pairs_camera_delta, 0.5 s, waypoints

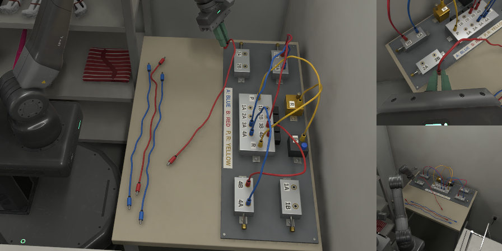R 114 -267 1441, 38 73 57, -57 67 -48, 9. Base. Camera 1948, 0 -57 -82

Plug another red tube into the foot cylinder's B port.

position x=+55 y=+33 z=+8 rotation rx=-7.5 ry=+5.3 rz=-16.8 grip=-8 | base forward=+0 left=+0 turn_left=+0.0
